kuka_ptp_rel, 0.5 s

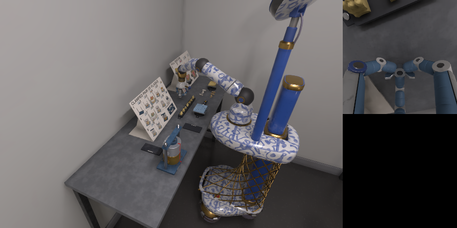R joints 13 65 -30 64 32 59 -86, 589 -283 21, 1 0 -100, 76 66 1, 15, tips 0 -15 132, 14 7 132, -14 8 132. Torso joints 585. Base. Camera 20 1132 902, 35 -74 -58, -90 -43 0

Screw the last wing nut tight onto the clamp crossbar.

PTP_REL {A1 -11.75, A2 -16.93, A3 -4.24, A4 17.46, A5 -3.29, A6 0.60, A7 3.26}
GRIP(0.3)
